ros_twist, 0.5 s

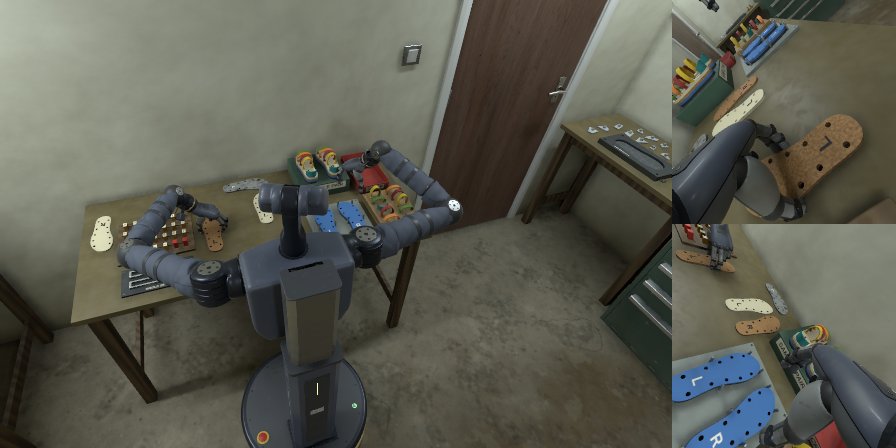R 461 -331 170, 0 0 -100, 82 57 0, 82, tips 15 -2 124, 24 95 125, 6 95 125, -10 41 66, -21 39 59. L 565 213 -20, 0 -1 -100, 7 100 -1, 68, tips 15 -3 124, 24 -84 125, 6 -88 125, -10 -40 66, -21 -39 60. Base. Camera -654 157 1143, 66 -26 -70, -33 -94 4

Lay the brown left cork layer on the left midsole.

right_twist: {linear: {x: 0.000, y: 0.000, z: 0.000}, angular: {x: 0.00, y: 0.00, z: 0.00}}
right_gripper: {position: 0.082}
right_thumb: {thumb_x: 0.000, thumb_y: 0.000, thumb_z: 0.000}
right_index: {index_x: 0.000, index_y: 0.000, index_z: 0.000}
right_middle: {middle_x: 0.000, middle_y: 0.000, middle_z: 0.000}
right_ring: {ring_x: 0.000, ring_y: 0.000, ring_z: 0.000}
right_little: {little_x: 0.000, little_y: 0.000, little_z: 0.000}
left_twist: {linear: {x: -0.001, y: 0.001, z: 0.047}, angular: {x: 0.00, y: 0.00, z: 0.00}}
left_gripper: {position: 0.051}
left_thumb: {thumb_x: 0.001, thumb_y: -0.016, thumb_z: 0.000}
left_index: {index_x: -0.001, index_y: 0.011, index_z: 0.000}
left_middle: {middle_x: 0.000, middle_y: 0.010, middle_z: -0.002}
left_ring: {ring_x: 0.000, ring_y: 0.000, ring_z: -0.010}
left_little: {little_x: 0.001, little_y: -0.002, little_z: -0.007}
cmd_vel: {linear: {x: 0.000, y: 0.000}, angular: {z: 0.000}}
